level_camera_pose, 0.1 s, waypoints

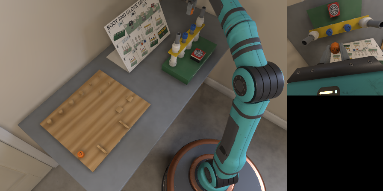R 240 680 889, -1 100 0, -61 -1 -79, 28. Base. Camera 989, 0 87 50, 100 0 0
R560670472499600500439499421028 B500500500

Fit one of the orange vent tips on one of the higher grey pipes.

R568666479500600499439500421018
